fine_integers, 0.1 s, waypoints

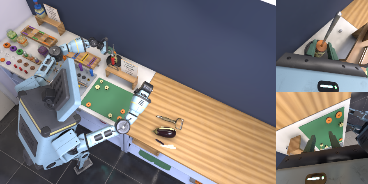R 610 -204 180, -26 26 -93, -94 -30 17, 44. L 771 288 145, 63 -46 -63, -59 -81 0, 35. Base. Camera 100 -737 1612, 35 34 -87, 77 -64 5
60997,-20425,18025,-24194,18270,5712,4408,77138,28785,14536,24881,-8052,11897,3507,0,0,0

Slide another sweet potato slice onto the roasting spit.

61066,-20359,18139,-24221,18261,5723,4408,77060,28794,14469,25003,-8138,11639,4610,2,36,-1
